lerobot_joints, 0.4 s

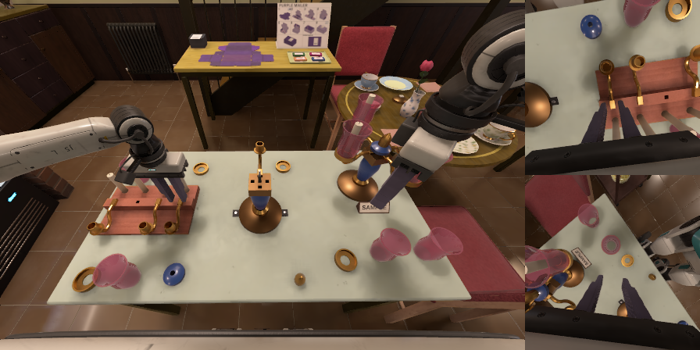R joints 101 62 -88 123 -79 97 -164, 370 -253 227, 0 0 -100, -71 71 0, 45. L joints 78 51 -90 100 -99 83 -130, 466 258 71, 0 0 -100, -1 100 0, 27. Torso joints 349. Base. Head 0 50. Camera 147 0 553, 64 0 -77, 0 -100 0
{"right_j1.pos": 100.8, "right_j2.pos": 61.8, "right_j3.pos": -87.8, "right_j4.pos": 122.5, "right_j5.pos": -79.4, "right_j6.pos": 97.2, "right_j7.pos": -163.5, "right_grip.pos": 35, "left_j1.pos": 78.3, "left_j2.pos": 51.1, "left_j3.pos": -89.6, "left_j4.pos": 99.7, "left_j5.pos": -98.9, "left_j6.pos": 82.6, "left_j7.pos": -130.4, "left_grip.pos": 21, "t1.pos": 348.8, "forward.pos": 0.0, "left.pos": 0.0, "turn_left.pos": 0.0, "pan.pos": 0.0, "tilt.pos": 50.0}

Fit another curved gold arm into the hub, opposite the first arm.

{"right_j1.pos": 100.8, "right_j2.pos": 61.8, "right_j3.pos": -87.8, "right_j4.pos": 122.5, "right_j5.pos": -79.4, "right_j6.pos": 97.2, "right_j7.pos": -163.5, "right_grip.pos": 35, "left_j1.pos": 76.2, "left_j2.pos": 50.4, "left_j3.pos": -90.5, "left_j4.pos": 98.4, "left_j5.pos": -100.5, "left_j6.pos": 80.3, "left_j7.pos": -130.6, "left_grip.pos": 21, "t1.pos": 348.8, "forward.pos": 0.0, "left.pos": 0.0, "turn_left.pos": 0.0, "pan.pos": 0.0, "tilt.pos": 50.0}
